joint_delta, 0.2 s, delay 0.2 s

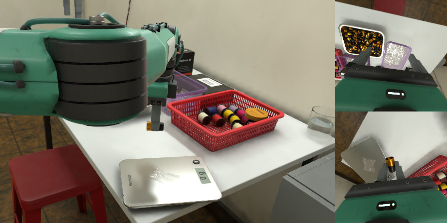R joints 97 40 -101 90 95 -83 86, 649 -223 107, 1 0 -100, 59 81 0, 23. L joints 116 48 -102 90 107 -97 41, 621 309 285, 0 0 -100, 0 100 0, 110. Torso joints 515. Camera 271 -789 470, 53 73 -43, 83 -55 8

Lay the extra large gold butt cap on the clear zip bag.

R485618489562474513447495 L500499500499500500499500 T499
